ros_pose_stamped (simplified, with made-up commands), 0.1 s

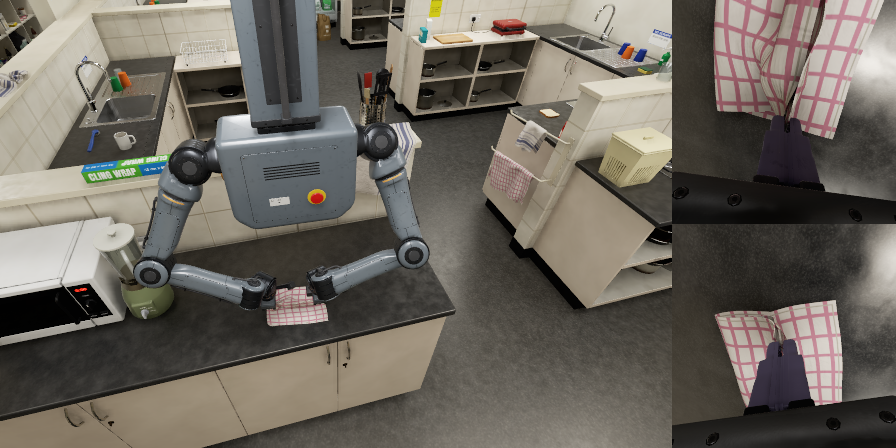R -2 -57 986, 27 -2 -96, -96 8 -27, 3. L 15 125 980, 28 -2 -96, -96 8 -28, 3. Base. Camera -816 34 2139, 72 -14 -68, -19 -98 0
right_pose: {position: {x: -0.0024, y: -0.0568, z: 0.9857}, orientation: {x: -0.671, y: 0.728, z: -0.102, w: 0.092}}
right_gripper: {position: 0.0026}
left_pose: {position: {x: 0.0150, y: 0.1252, z: 0.9796}, orientation: {x: -0.671, y: 0.728, z: -0.102, w: 0.095}}
left_gripper: {position: 0.0028}
base: {forward: 0.0000, left: 0.0000, turn_left: 0.000}

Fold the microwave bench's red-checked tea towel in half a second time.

right_pose: {position: {x: -0.0084, y: -0.0559, z: 0.9783}, orientation: {x: -0.666, y: 0.723, z: -0.135, w: 0.127}}
right_gripper: {position: 0.0000}
left_pose: {position: {x: 0.0089, y: 0.1253, z: 0.9733}, orientation: {x: -0.666, y: 0.723, z: -0.134, w: 0.124}}
left_gripper: {position: 0.0047}
